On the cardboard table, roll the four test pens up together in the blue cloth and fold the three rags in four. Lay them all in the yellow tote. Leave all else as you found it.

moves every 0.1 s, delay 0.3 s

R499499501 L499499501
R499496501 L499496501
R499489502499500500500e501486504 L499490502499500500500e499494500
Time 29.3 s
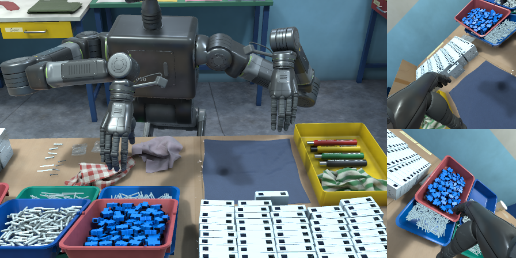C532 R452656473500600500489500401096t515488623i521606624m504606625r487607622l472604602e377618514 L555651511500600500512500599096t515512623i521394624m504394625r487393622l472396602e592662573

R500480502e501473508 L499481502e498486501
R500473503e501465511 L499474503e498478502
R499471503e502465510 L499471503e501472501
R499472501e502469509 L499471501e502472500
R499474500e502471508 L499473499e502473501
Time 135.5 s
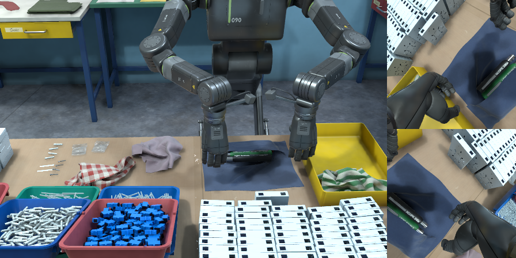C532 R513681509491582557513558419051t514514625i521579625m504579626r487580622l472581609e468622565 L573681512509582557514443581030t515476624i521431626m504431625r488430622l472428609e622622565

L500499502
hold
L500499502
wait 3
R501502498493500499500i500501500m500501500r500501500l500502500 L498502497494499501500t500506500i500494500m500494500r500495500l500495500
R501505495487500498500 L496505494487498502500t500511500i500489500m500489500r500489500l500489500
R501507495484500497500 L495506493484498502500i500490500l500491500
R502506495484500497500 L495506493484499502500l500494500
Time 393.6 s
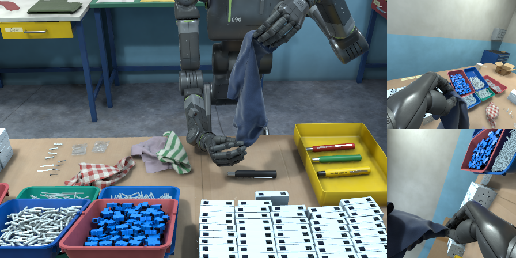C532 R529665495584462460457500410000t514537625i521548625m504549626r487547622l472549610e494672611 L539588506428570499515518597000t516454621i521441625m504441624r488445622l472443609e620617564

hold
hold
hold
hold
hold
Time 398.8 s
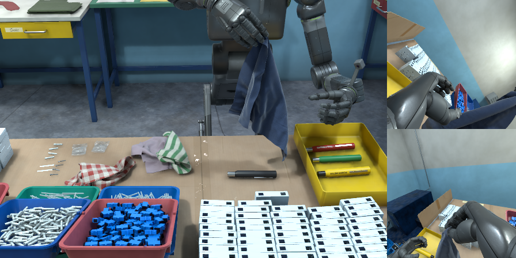C532 R540588506572570499515483403000t514540625i523548625m504549626r487547621l472549610e447549586 L586641512405486474474499596045t515483625i521424626m504424625r487424622l473421609e626671623

hold
hold
R505498502 L507501504499499500500t500501500i500498500m500498500r500498500l500498500
R509497503 L515504506499498501500
R513496504 L520507507m500499500
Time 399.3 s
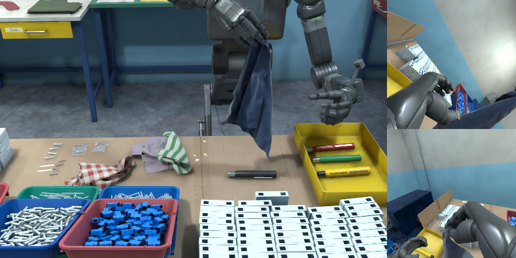C532 R540588506572570499515483403000t514540625i523548625m504549626r487547621l472549610e447549586 L586641512404486474474499596046t515484625i521424626m504423625r487423622l473421609e626671623

R513496505 L521507507500499501500
R512497504 L520506507499498501500
R512497504 L519507507499498501500
R511496504 L518507507
R511496504 L519506506500498501500
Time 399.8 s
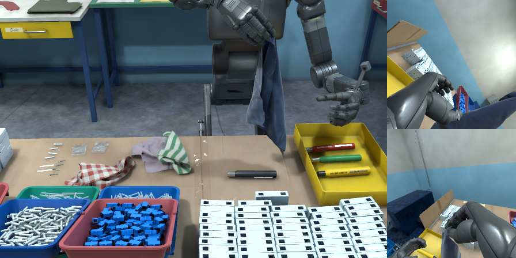C532 R546587508572570499515483403000t514540625i523548625m504549626r487547621l472549610e452545586 L595645514406484471471500596048t515485625i521422625m504422625r487421622l473419609e627672627

R512497504 L519506507
R511497503 L518506506499498501500
R507497502 L512503504
hold
hold
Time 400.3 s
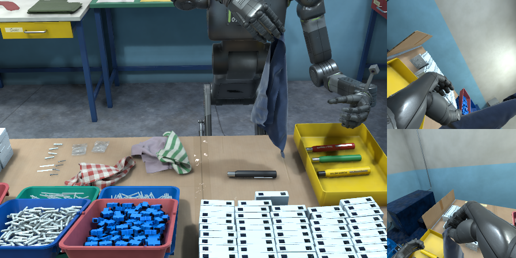C532 R552586509572570499515483403000t514540625i523548625m504549626r487547621l472549610e458541586 L605648517407483468468500595048t515485625i521422625m504422625r487421622l473419609e627672631

R498499501
hold
hold
hold
hold
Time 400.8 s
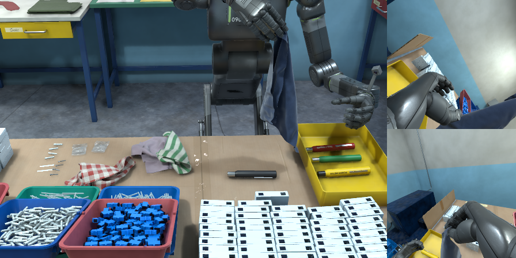C532 R553586509572570499515483403000t514540625i523548625m504549626r487547621l472549610e458541586 L606649517407482468468501595048t515485625i521422625m504422625r487421622l473419609e627672631

hold
hold
hold
hold
hold
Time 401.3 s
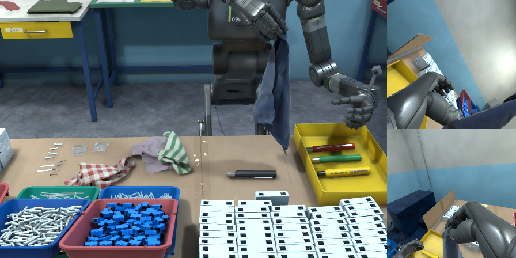C532 R553586509572570499515483403000t514540625i523548625m504549626r487547621l472549610e458541586 L606649517407482468468501595048t515485625i521422625m504422625r487421622l473419609e627672631

hold
hold
hold
hold
hold
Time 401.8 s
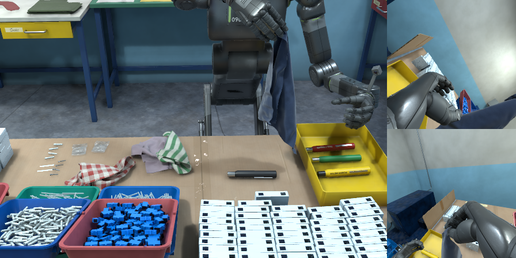C532 R553586509572570499515483403000t514540625i523548625m504549626r487547621l472549610e458541586 L606649517407482468468501595048t515485625i521422625m504422625r487421622l473419609e627672631

hold
hold
hold
hold
hold
